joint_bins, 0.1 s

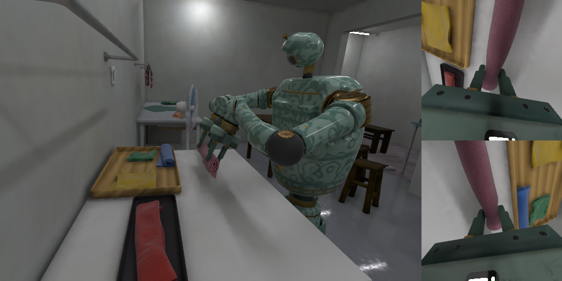R joints 84 33 -80 121 96 -117 33, 476 -100 98, 41 1 -91, 91 1 41, 30. L joints 80 24 -75 117 98 -127 39, 472 63 98, 40 -1 -92, -92 0 -40, 30. Torso joints 298. Base. Camera 671 832 386, -23 -94 -26, -97 22 6

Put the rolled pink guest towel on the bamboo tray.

128 128 128 128 128 128 127 70 128 128 128 128 128 128 128 70 128 135 129 128
